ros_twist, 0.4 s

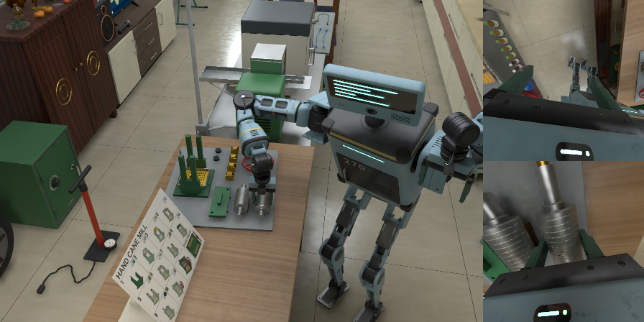R 337 -340 44, 0 0 -100, -57 82 0, 60. L 348 333 494, 0 0 -100, 0 -100 0, 110. Base. Camera 1457 558 1390, -58 -53 -62, -65 76 -3

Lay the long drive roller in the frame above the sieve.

right_twist: {linear: {x: 0.004, y: -0.007, z: 0.090}, angular: {x: -0.01, y: 0.00, z: 0.00}}
right_gripper: {position: 0.045}
left_twist: {linear: {x: 0.000, y: 0.000, z: 0.000}, angular: {x: 0.00, y: 0.00, z: 0.00}}
left_gripper: {position: 0.110}
cmd_vel: {linear: {x: 0.000, y: 0.000}, angular: {z: 0.000}}
